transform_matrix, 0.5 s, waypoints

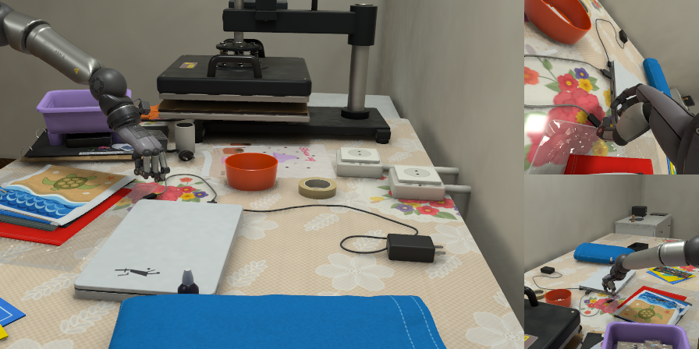R 465 -437 38, -3 -5 -100, 21 -98 4, 11, tips 14 23 91, 14 56 92, 6 37 62, -8 34 55. Camera 5 -1340 430, 59 72 -35, 78 -63 2
matrix: 0.978 0.208 -0.028 0.465 0.207 -0.977 -0.046 -0.437 -0.037 0.039 -0.999 0.038; gripper: 0.011; thumb: 0.014 0.023 0.091; index: 0.014 0.056 0.092; middle: 0.006 0.037 0.062; ring: -0.008 0.034 0.055

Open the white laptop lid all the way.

matrix: 0.996 0.019 0.088 0.341 0.051 -0.925 -0.377 -0.571 0.075 0.380 -0.922 0.073; thumb: 0.014 0.022 0.091
